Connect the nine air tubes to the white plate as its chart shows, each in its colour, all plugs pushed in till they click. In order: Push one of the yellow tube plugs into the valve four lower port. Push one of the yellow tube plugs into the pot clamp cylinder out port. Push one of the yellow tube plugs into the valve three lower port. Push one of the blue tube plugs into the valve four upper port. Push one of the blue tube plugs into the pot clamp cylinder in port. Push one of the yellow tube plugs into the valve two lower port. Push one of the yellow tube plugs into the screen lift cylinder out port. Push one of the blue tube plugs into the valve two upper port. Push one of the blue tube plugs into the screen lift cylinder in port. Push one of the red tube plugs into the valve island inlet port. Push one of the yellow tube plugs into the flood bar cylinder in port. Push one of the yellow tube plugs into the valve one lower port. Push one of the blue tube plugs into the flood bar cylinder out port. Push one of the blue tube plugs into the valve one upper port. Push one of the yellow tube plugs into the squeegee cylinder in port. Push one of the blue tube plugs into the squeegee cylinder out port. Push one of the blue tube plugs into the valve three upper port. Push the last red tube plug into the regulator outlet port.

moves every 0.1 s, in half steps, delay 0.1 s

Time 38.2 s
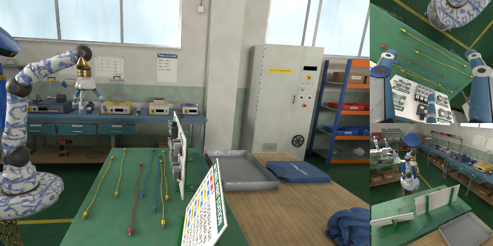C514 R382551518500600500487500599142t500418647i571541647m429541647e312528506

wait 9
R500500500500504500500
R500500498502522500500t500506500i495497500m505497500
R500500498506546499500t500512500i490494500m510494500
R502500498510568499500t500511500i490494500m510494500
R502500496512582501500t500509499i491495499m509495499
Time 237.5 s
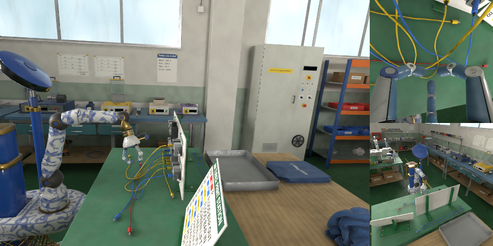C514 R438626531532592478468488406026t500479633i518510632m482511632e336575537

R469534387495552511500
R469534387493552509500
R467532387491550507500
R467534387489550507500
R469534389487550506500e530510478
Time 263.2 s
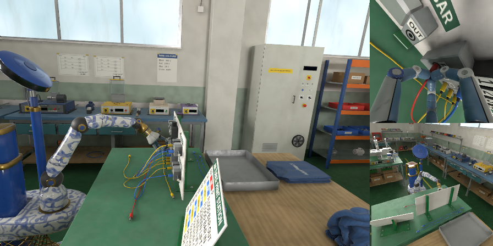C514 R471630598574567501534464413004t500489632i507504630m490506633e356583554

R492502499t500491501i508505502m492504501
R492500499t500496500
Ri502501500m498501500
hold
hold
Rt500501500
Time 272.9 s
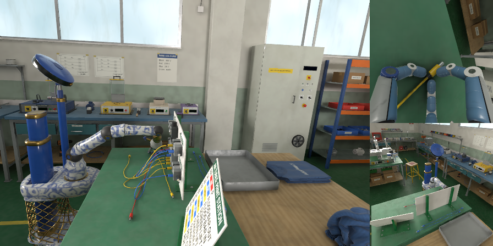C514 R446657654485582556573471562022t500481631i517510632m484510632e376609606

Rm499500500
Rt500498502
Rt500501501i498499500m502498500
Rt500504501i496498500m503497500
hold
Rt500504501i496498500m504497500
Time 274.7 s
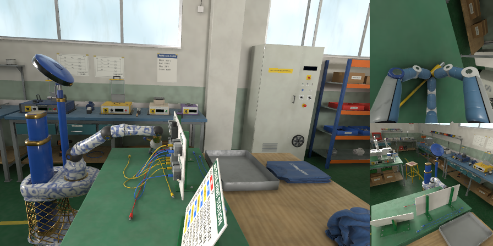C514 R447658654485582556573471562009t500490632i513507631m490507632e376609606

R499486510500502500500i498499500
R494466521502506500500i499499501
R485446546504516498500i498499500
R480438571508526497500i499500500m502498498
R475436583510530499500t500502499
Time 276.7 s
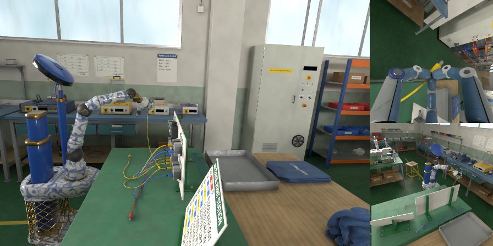C514 R432579694549553569585454475005t500490633i510505631m491506633e331576623

R491394477515524486500
R491394473514526484500t500503498m504497497
R494396466514526482500
R493398460516526480500
R495402454516526478500
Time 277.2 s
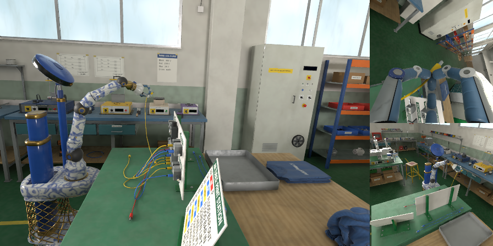C514 R431550687569537562571450451005t500490633i510506631m491506633e325574625

R494404450515528476500
R496408446515528474500
R497412442515526470500
R497414436515526470500
R496418432515526472500
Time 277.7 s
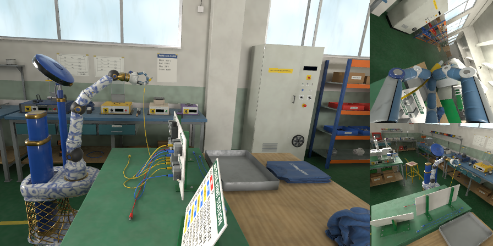C514 R430524673588512546545445429005t500490633i510506631m491506633e319573626

R495424426515524474500
R493430420513524474500
R490440415512524479500
R487448405510524485500
R486458399507524489500
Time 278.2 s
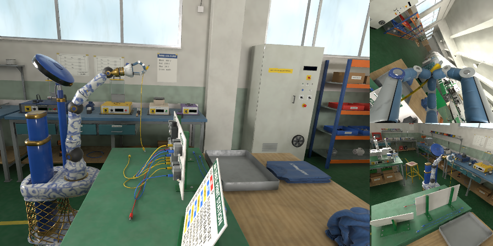C514 R429505655595488528518448417005t500490633i510506631m491506633e315573626

R482470399505526493500
R480482398502526498500
R480490394500528500500
R479494392500528500500
R480498396500528500500
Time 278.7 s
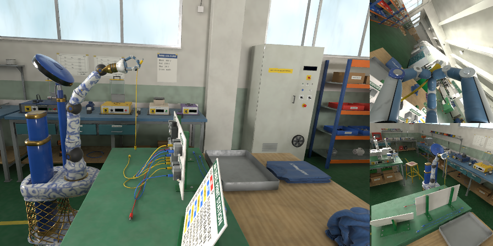C514 R424496624598481503493451413005t500490633i510506631m491506633e313573625

R480500394500528500500
R482500393500528500500
R481502391500526498500
R485502391500526498500
R487502391500526496500
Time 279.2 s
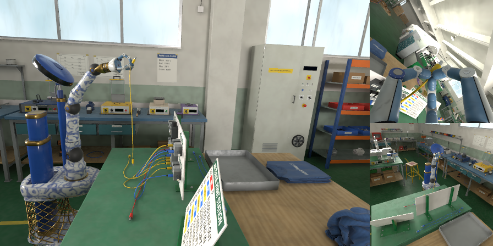C514 R419496595596480480473451417005t500490633i510506631m491506633e311573624

R489504391498526496500
R490504392498524496500
R492506392497522494500
R495506390497522494500
R495506392498522496500
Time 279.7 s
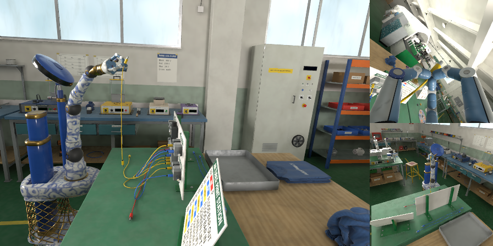C514 R416497565589476460454451426005t500491633i510506631m491506633e315573619

R497506392497522494500
R496506394497522492500
R498506394497522492500e531512452
R498508396495520493500e532516446
R497506404495516491500
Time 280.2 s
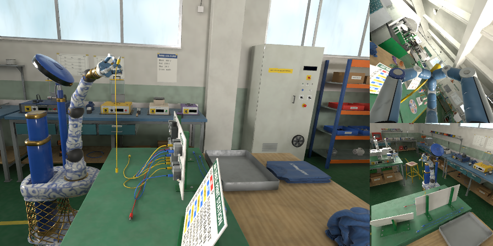C514 R415498536578471445438452438005t500491633i510506631m491506633e324575608

R500504428495512493500
R499502460498508496500
R499500488498504498500
Rm503497498
R500500500
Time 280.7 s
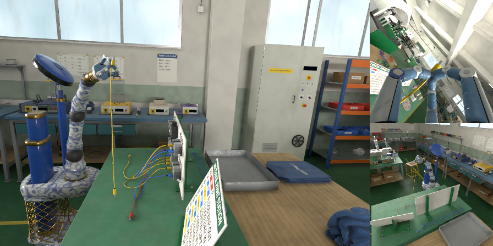C514 R414499520571466439431453445005t500491633i510506631m491506633e330579599

hold
hold
hold
hold
hold
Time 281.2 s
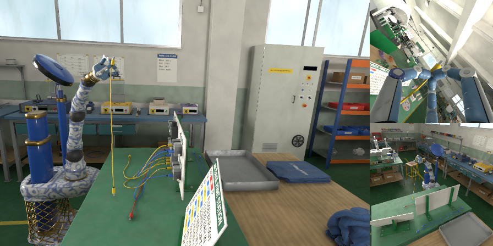C514 R414500520571466439430453446005t500490633i510506631m491506633e330579600

hold
hold
hold
hold
hold
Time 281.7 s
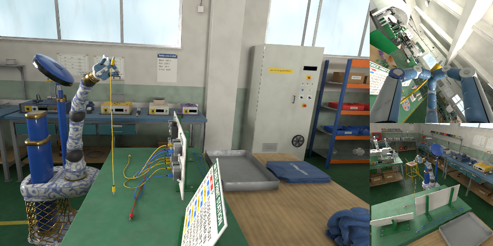C514 R414500520571466439431453446005t500490633i510506631m491506633e330579600

hold
hold
hold
hold
hold
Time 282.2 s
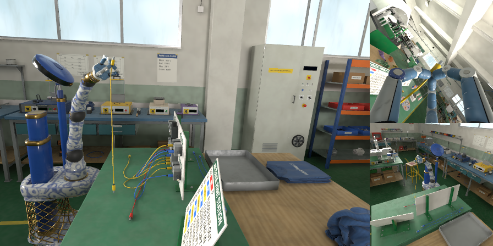C514 R414500520571466439431453446005t500490633i510506631m491506633e330579600

hold
hold
hold
hold
hold
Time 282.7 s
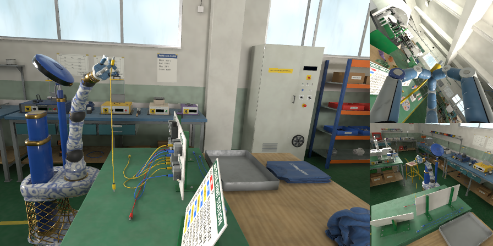C514 R414500520571466439431453446005t500490633i510506631m491506633e330579600

hold
hold
hold
hold
hold
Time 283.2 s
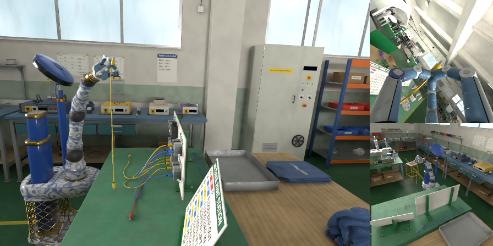C514 R414500520571466439431453446005t500490633i510506631m491506633e330579600

hold
hold
hold
hold
hold
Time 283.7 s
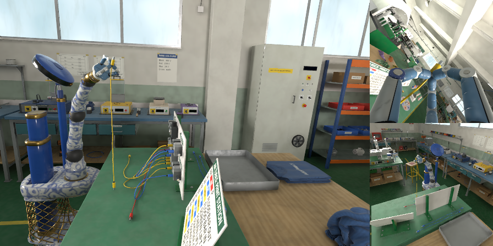C514 R414500520571466439431453446005t500490633i510506631m491506633e330579600

hold
hold
hold
hold
hold
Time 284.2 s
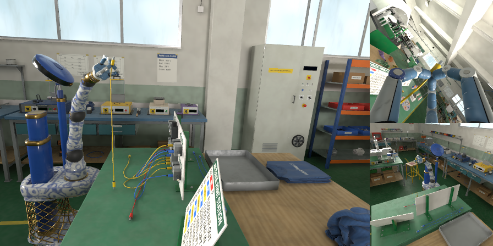C514 R414500520571466439431453446005t500490633i510506631m491506633e330579600

hold
hold
hold
hold
hold
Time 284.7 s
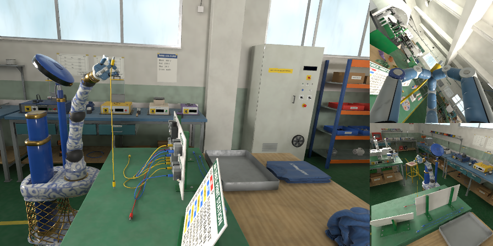C514 R414500520571466439431453446005t500490633i510506631m491506633e330579600

hold
hold
hold
hold
hold
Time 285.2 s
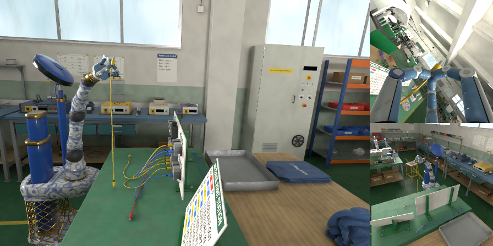C514 R414500520571466439431453446005t500490633i510506631m491506633e330579600

hold
hold
hold
hold
hold
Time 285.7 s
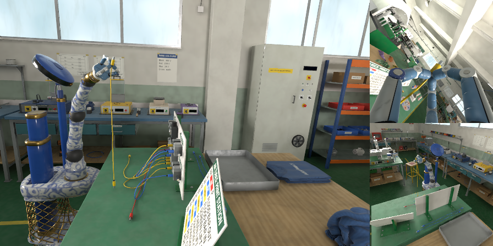C514 R414500520571466439431453446005t500490633i510506631m491506633e330579600

hold
hold
hold
hold
hold
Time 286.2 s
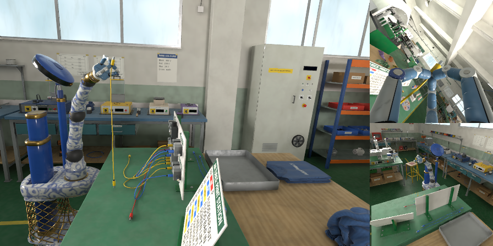C514 R414500520571466439431453446005t500490633i510506631m491506633e330579600

hold
R507514523505496507500
R516528549512492515500
R520540572514488520500
R525550580517486526500
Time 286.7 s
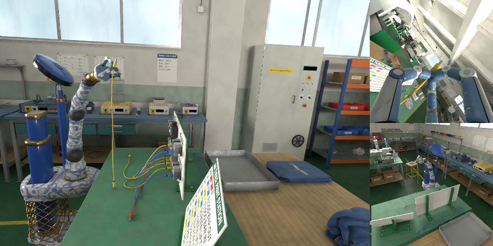C514 R416502525574472440434452442005t500491633i510506631m491506633e327577604

R526554586517484528500i499499500m504497497
R526554586517482528500
R528556583517482526500m504496497
R528560581517484526500
R528562581515484528500
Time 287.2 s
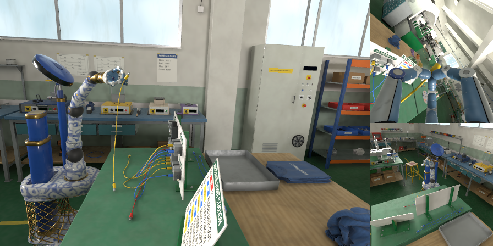C514 R423518547586499449456448427005t500490633i510505631m491506633e321574614

R525562580513484529500
R525564578511484529500
R525564578511484529500
R522554564511486525500
R518546550509488521500
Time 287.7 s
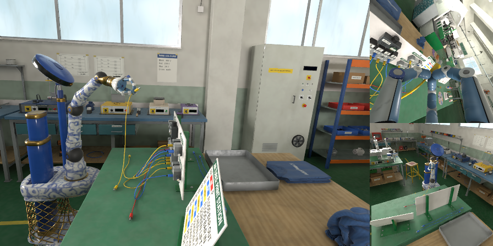C514 R430535569589526462479449417005t500490633i510505631m491506633e319574618

R515538541506490517500
R515538541506490515500
R518550550506488517500
R522566564509486523500m503497497
R525578574509484523500
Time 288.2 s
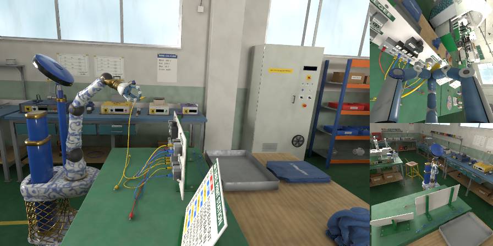C514 R434548582587542473496452412005t500490633i510505631m491506633e321574619

R525584574509484523500
R520586570506486519500m504496497
R520594568506486517500
R516598567504488514500
R516604565503490512500
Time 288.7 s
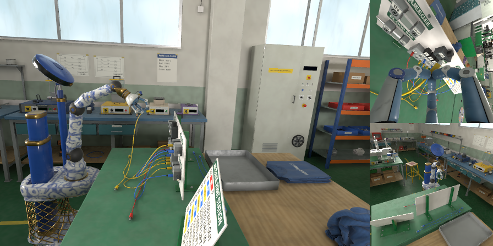C514 R440571602580559487516459410005t500490633i510505631m492506633e320573621

R515604563501490510500
R515606561501490510500
R517606560501490508500
R519606560501490508500
R519606562501490508500
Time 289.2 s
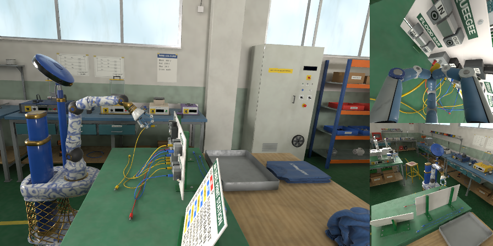C514 R445600619575566495528461412005t500490633i510505631m492506633e317573623

R521604562501492508500
R527598559503492508500
R532588553503492508500
R536558534500494504500
R539532522500496502500
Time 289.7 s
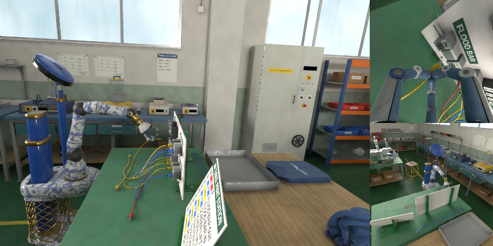C514 R450625634571571500536465414005t500490633i510505631m492506633e327575623

R529514509
R517506504500498500500m503497497
R508502501
hold
hold
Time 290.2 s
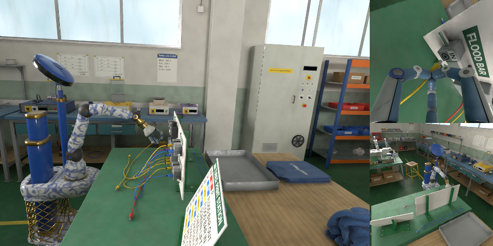C514 R458632638569572502539465415005t500490633i510505631m492506633e334577622

hold
hold
R510496501
R522492499500498500500
R524498497
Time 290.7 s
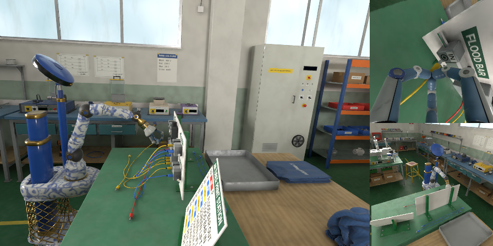C514 R459631638569572503539465415005t500490633i510505631m492506633e335577622

R518504496
R514504500
R512500503
R508498501
hold
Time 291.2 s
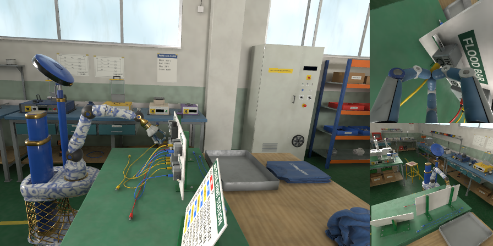C514 R463632638569572503540465415005t500490633i509505631m491506633e340579621

hold
R512500501t500504498i499500500m504496497
R521500504
R523502503
R522504501
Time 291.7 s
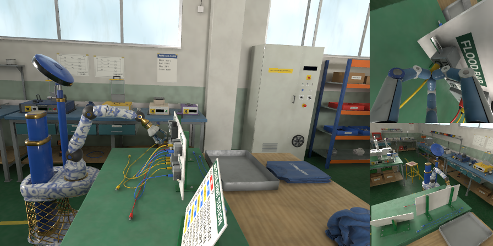C514 R465631639569572503540465415005t500490632i509505630m490506633e342580621

R522504499
R516502500
hold
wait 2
R506502499t500503499i501500500m505497497
R500502498t500497500i504502501m500500499
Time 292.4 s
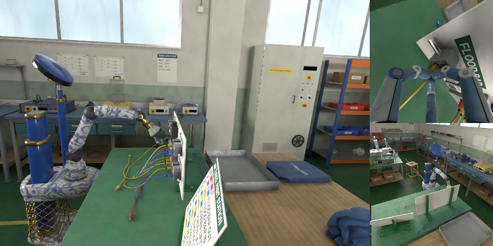C514 R466631639569572503540465415006t500490632i508505631m489506633e343580621

R496502496t500491501i508504502m495504500
R494500497t500489501i509505502m492505500
R492498499
R492500499
hold
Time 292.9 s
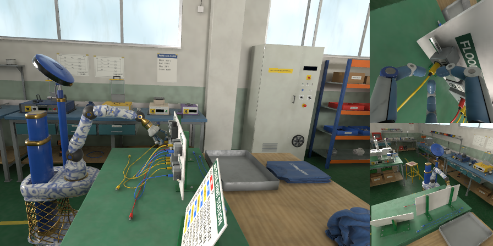C514 R465631638570572503540465415025t500479633i517510633m483510633e342580621

hold
hold
hold
R482478498502504502500
R461460490505512507500
R445458460510528515500
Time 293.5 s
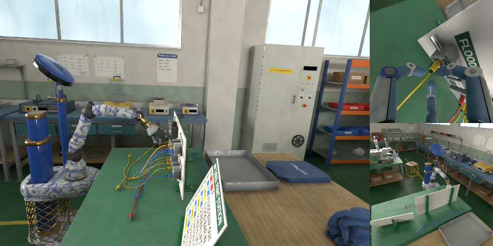C514 R462629638569573502539466414027t500478633i518510633m482511633e340579622

R443472428515542522500
R446492402515548524500
R453510389513550523500
R459522386510550519500
R461524386508550517500e506502479
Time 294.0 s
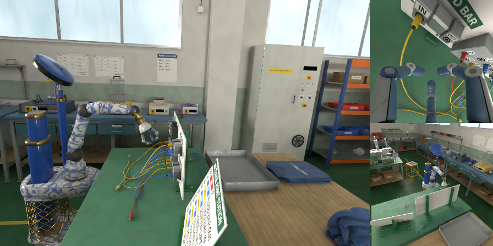C514 R448626615553584488507482402027t500478633i518510633m482511633e333577621

R459524386504550518500
R460524384502552516500
R461524386501552512500
R460524384499552510500
R458526384495552509500
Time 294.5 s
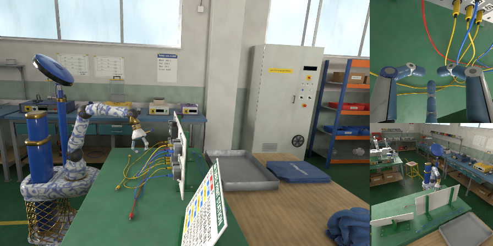C514 R437632584533590472465485408027t500478633i518510633m482511633e336577616

R461524386493552507500
R461524388491552505500
R461524386488552503500
R459526388486550504500
R461526390486548502500
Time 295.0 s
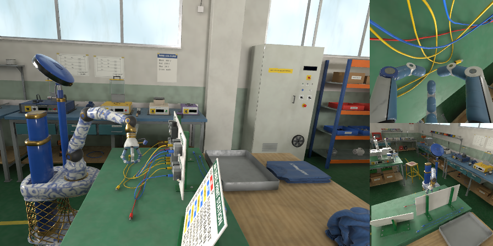C514 R425639553511589456427477435027t500478633i518510633m482511633e342581611

R463530392484546498500
R466534401482542498500
R478540428486530498500e526520477
R491542457490518499500
R496530480494508499500
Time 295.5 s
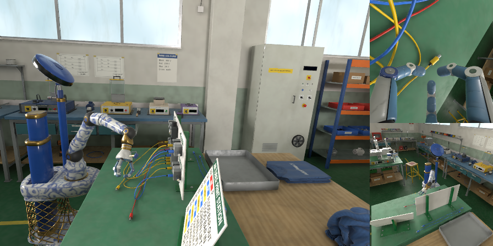C514 R417648529494583445410472468027t500478633i518510633m482511633e350586605

R499518492
R500506496498502500500
hold
hold
hold
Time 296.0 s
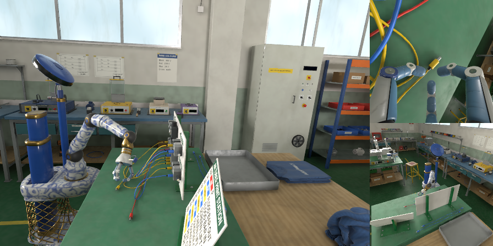C514 R417652527492582443409471472027t500478633i518510633m482511633e352588604

hold
R499516488500492500500
R497530478500486500500t500501499i499500499m501499499
R498532480500490500500i499500500
R499526490500494498500t500501500m501499500
R500516496t500501500
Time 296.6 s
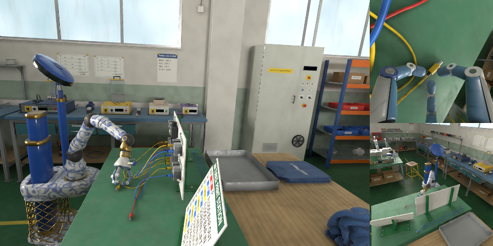C514 R416656524495582443411471466026t500479632i518511632m482510632e352588602

hold
Rt500500501
hold
Rt500502501i498498500m502498500
Rt500504501i496497500m504497500
Ri496497500
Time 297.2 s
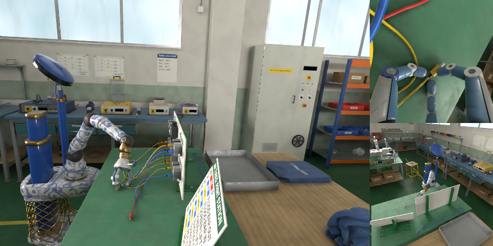C514 R417658524497582443411472465022t500481632i517510633m484510632e352588602

Rt500504501i495497500m504497500
Rt500504501i495497500m504497500
R498506498i500500499m504497500
Rt500504500m504497500
Rt500505500i500501500m502499500
